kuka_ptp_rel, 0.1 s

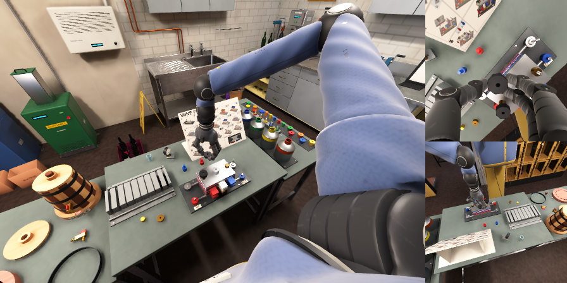R joints 117 49 -128 124 -66 4 -56, 625 -293 184, 1 1 -100, -80 -60 -1, 28, tips 0 -25 175, 15 27 178, -15 23 177. Torso joints 792. Base. Camera 130 -49 775, 64 -36 -67, -49 -87 0

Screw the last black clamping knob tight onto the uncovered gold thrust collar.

PTP_REL {A1 1.61, A2 2.50, A3 -0.92, A4 1.82, A5 -0.86, A6 -0.23, A7 -3.82}
GRIP(12.8)
SET_torso({t1 -1.8})
